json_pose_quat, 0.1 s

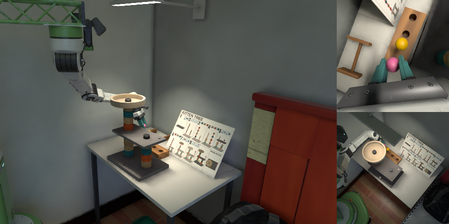R 806 335 877, 33 -27 -91, -63 -78 0, 32. Base. Camera 299 -1257 1541, 38 87 -31, 92 -39 4
{"arm": {"position": [0.806, 0.335, 0.877], "rotation": [0.072, 0.920, -0.326, 0.204], "gripper": 0.032}, "base": [0.000, 0.000, 0.000]}

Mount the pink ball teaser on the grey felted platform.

{"arm": {"position": [0.814, 0.327, 0.926], "rotation": [0.085, 0.898, -0.383, 0.199], "gripper": 0.028}}
